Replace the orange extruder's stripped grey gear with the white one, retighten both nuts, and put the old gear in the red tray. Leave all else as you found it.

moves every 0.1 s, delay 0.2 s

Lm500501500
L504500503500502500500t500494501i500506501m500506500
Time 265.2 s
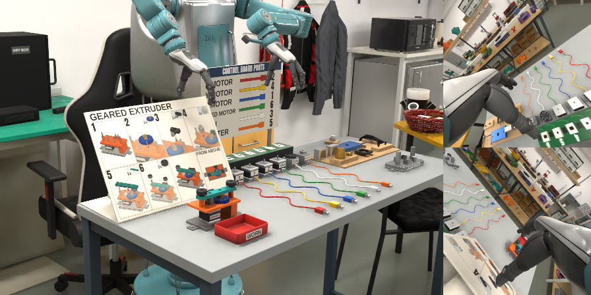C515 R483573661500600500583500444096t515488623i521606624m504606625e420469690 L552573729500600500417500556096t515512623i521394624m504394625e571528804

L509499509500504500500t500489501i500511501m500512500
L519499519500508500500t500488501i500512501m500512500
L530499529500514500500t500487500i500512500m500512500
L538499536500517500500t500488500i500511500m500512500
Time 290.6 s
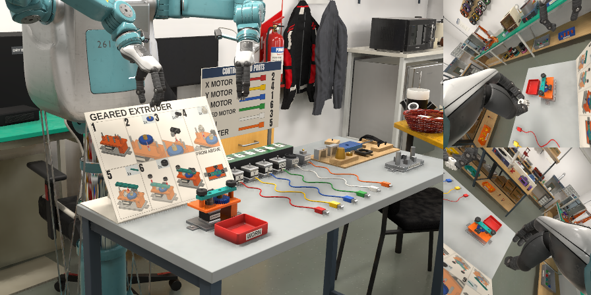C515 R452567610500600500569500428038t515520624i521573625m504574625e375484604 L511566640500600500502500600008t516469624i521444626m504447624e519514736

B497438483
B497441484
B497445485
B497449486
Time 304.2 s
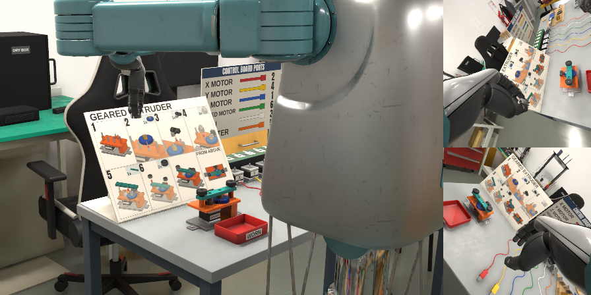C515 R559592623500600500416500554038t515520624i521573625m504574625e652542601 L452566579500600500501500400008t516468625i522443627m504446625e447514483

R444511491501506500500
R445511491500505500500 Lt501490497
R446514492500505501500
R447519492500506501500
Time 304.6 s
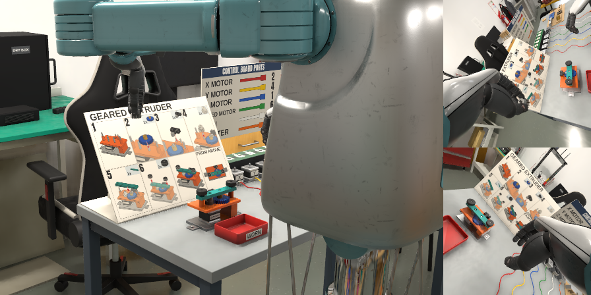C515 R536597619500600500420500560038t515520624i521573625m504574625e627564600 L452566579500600500501500400008t517468625i522443627m504447625e447514483

R454526493501507500500 Lt502489497i498510497m500502499
R464532495501507500500
R478533497500506501500 Li499510496
R491531499500504501500
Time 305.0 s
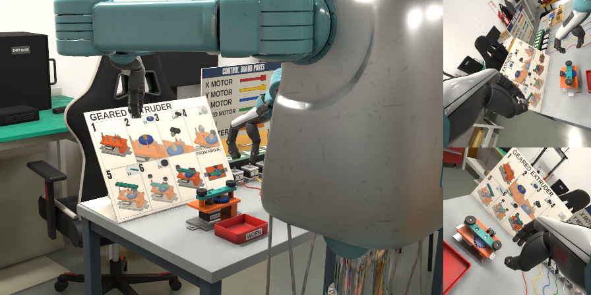C515 R514605615501600500426501567038t515520624i521573625m504574625e604572595 L452566579500600500501500400008t516468625i522443627m504447625e447514483

R499526500
R501519500
R501511500
R501505500
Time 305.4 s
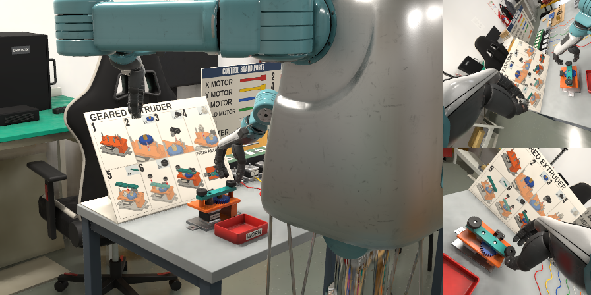C515 R508617615500600500430500571038t515520624i521573625m504574625e598575589 L452566579500600500501500400008t516468625i522443626m504447625e447514483

hold
Lt501489497
R500500500
Lt501488497
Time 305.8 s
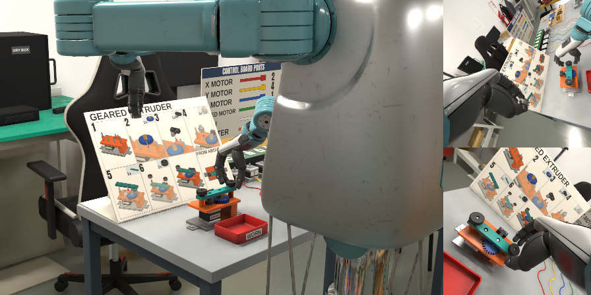C515 R508620614500600500430500571038t515520624i521573625m504574625e598576589 L452566579500600500501500400008t516468625i522443626m504447625e447514483

Lm501503499
hold
hold
R504499495 Lt502491497i499508497m500502498
